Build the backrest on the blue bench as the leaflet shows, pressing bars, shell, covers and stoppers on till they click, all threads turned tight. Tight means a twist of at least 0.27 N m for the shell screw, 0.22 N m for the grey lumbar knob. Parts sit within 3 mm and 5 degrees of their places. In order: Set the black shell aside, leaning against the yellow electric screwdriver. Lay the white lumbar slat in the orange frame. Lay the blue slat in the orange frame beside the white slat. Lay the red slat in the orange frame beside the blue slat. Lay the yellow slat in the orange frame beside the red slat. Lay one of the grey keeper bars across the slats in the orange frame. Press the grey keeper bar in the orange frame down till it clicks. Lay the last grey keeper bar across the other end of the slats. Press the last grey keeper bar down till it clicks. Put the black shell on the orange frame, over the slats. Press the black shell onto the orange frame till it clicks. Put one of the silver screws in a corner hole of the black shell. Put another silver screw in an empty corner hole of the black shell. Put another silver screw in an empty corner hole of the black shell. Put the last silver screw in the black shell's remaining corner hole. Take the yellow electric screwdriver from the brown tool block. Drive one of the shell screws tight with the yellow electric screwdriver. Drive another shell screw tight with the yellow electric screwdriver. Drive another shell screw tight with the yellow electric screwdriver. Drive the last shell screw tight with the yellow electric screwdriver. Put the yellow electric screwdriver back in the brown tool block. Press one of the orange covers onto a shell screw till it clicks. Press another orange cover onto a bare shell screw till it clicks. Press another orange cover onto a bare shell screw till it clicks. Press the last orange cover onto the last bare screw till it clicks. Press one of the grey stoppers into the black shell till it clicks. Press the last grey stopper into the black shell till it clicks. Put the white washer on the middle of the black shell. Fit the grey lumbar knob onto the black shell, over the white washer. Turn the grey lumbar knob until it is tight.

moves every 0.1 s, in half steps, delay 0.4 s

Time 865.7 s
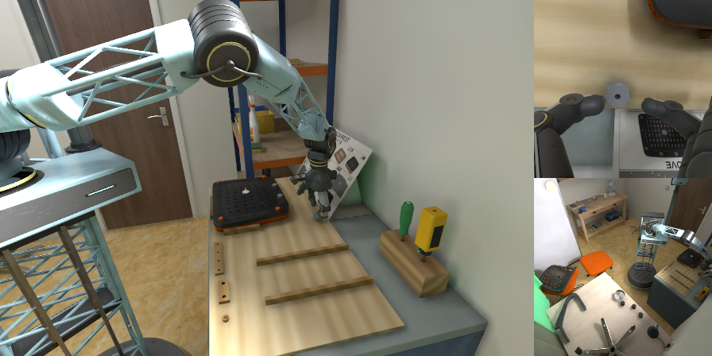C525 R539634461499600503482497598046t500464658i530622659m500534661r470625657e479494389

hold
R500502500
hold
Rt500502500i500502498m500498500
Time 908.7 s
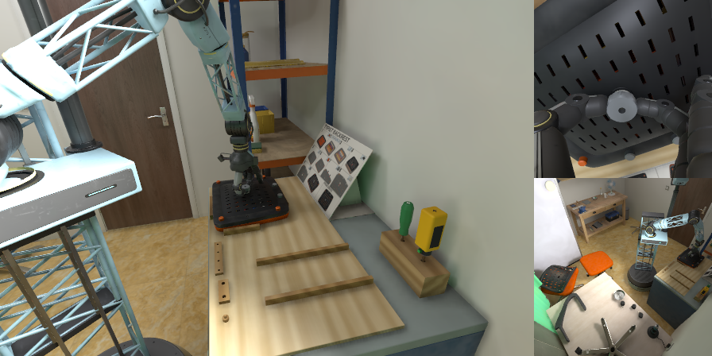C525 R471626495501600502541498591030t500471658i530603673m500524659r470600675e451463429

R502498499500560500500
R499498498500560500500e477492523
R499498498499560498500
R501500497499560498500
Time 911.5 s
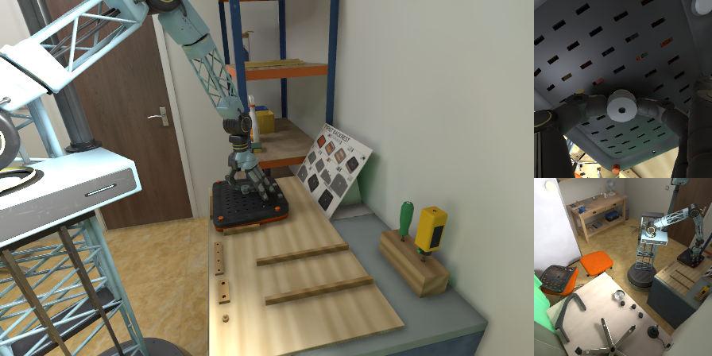C525 R472626495503600499592497460030t500471658i530603673m500524660r470600675e431458449

Rt500499500i500496503
hold
R499500498t500497500i500502499m500503500r500503498
Rt500493500i500510494m500508500r500510494
Rt500490504i500512492m500513503r500514491
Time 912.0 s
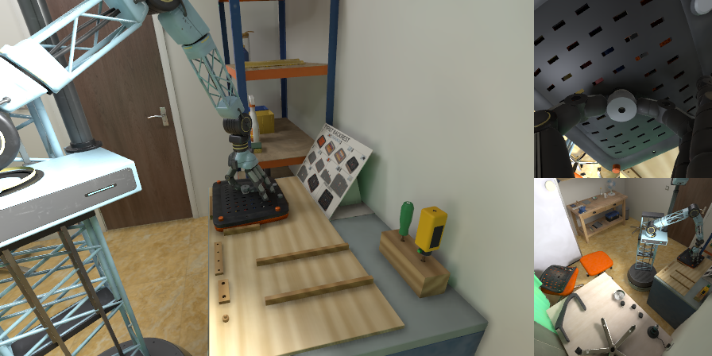C525 R472626495503600499591497460033t500469658i530604673m500526660r470600675e431458449

Rt500493504i500516489m500509503r500515490
Rt500497502i500510493m500504502r500513490
Ri500511491m500500501r500511491
R500496500t500500501i500508493m500500502r500508493
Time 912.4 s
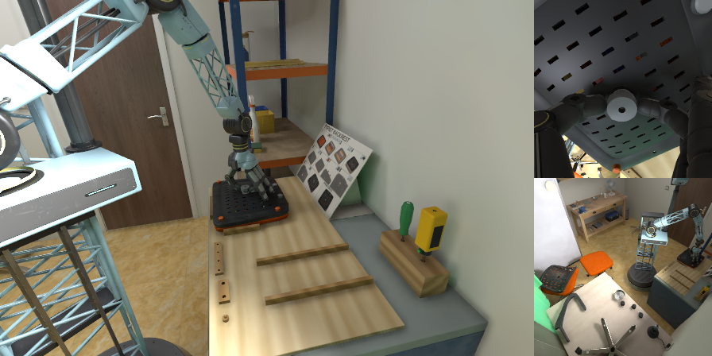C525 R471626494502600499591497459039t500467658i530603673m500529660r470603673e431458449

R500478500t500496507i500505496m500504507
R500458500t500493512m500507512r500503498
R499444498t500490513i500505496m500508512
R495444496t500489509m500510509
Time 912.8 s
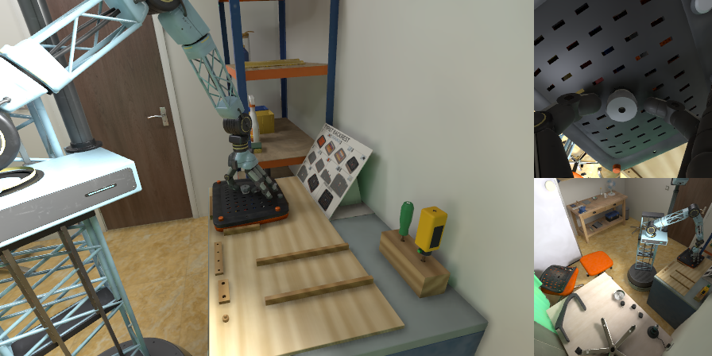C525 R472626494502600499591497459054t500460661i530618663m500537663r470617663e431458449

R492444495t500489504m500511504
R484442489
R472436480i500502498
R461432474
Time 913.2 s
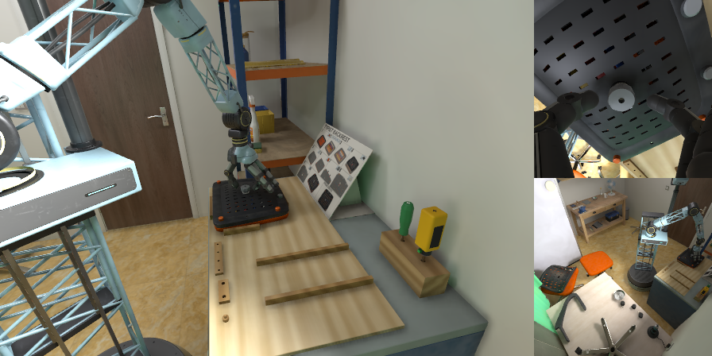C525 R471619494503600499591497459068t500454671i530623659m500545674r470625657e429453446

R457432470
R456432468i500503497
R455434467
R457438470
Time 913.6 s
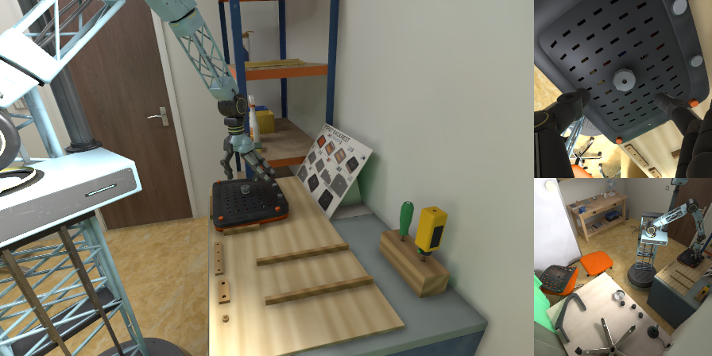C525 R468607492503600499591497459089t500442676i530623659m500555678r470625657e424444441

R472460480
hold
hold
R501502502
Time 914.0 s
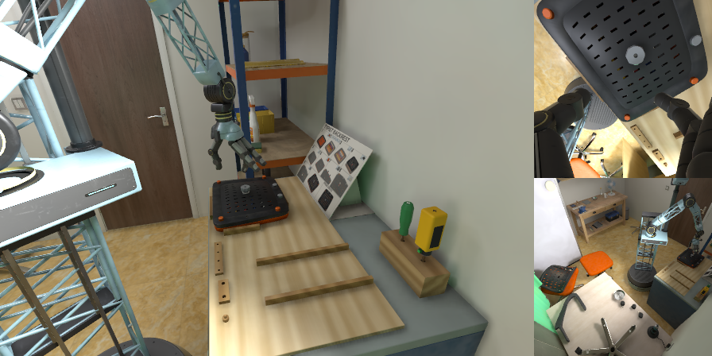C525 R461595487503600499591497459089t500443676i530623659m500555678r470625657e415431433

hold
hold
hold
hold
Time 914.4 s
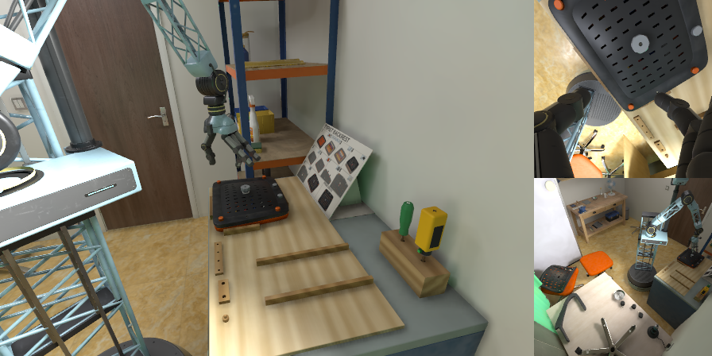C525 R456589484503600499591497459089t500443676i530622659m500555678r470625657e411427430

hold
hold
hold
hold
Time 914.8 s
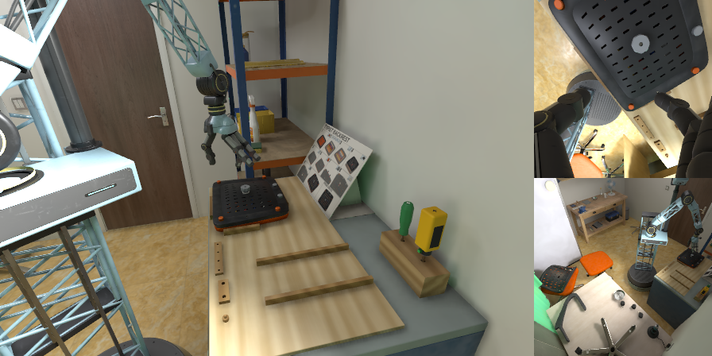C525 R456589484502600499591497459089t500443676i530622659m500555678r470625657e411427430

hold
hold
hold
hold
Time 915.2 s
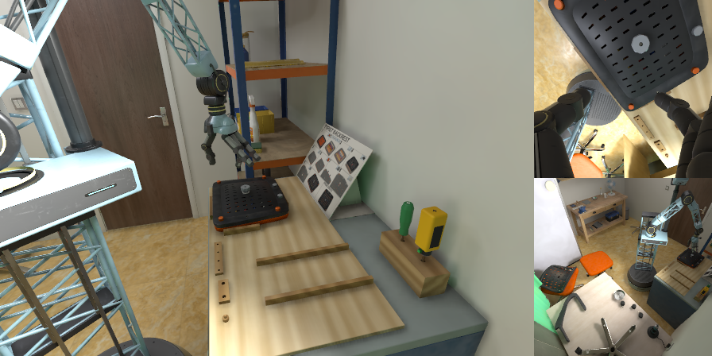C525 R456589484502600499591497459089t500443676i530622659m500555678r470625657e411427430

hold
hold
hold
hold
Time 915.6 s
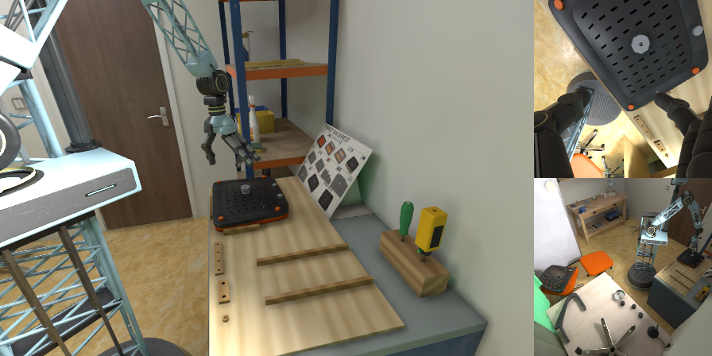C525 R456589484502600499591497459089t500443676i530622659m500555678r470625657e411427430

done
